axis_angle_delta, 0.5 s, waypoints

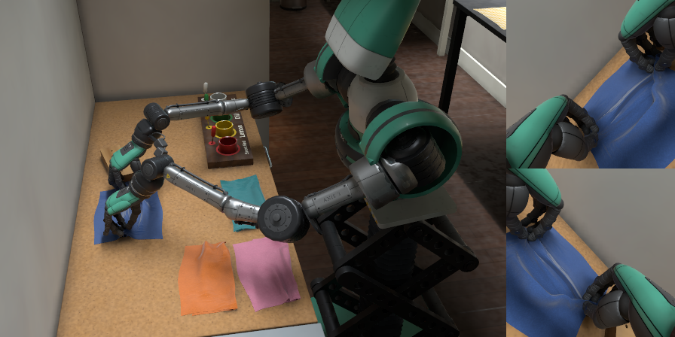R 667 -204 827, 0 0 -100, 97 25 0, 1, tips 15 42 122, 20 56 126, 4 60 124, -13 54 122, -28 56 109. L 666 -39 827, 0 0 -100, -97 23 0, 0, tips 15 -43 122, 21 -55 126, 4 -60 123, -13 -55 122, -28 -87 110. Base. Camera 497 1132 1763, -11 -82 -56, -99 14 -1

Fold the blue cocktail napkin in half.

right position: 0.0 0.0 0.7; gripper: 0.0; thumb: 0.1 1.4 -0.6; index: 0.0 -1.2 -0.4; middle: 0.0 0.0 0.0; ring: 0.0 0.0 0.0; little: 0.0 0.0 0.0
left position: 0.0 0.1 0.9; thumb: 0.2 -1.2 -0.5; index: -0.1 1.3 -0.5; middle: 0.0 0.0 0.0; ring: 0.0 0.2 -0.1; little: 0.0 -0.2 0.0
base: 0.0 0.0 0.0
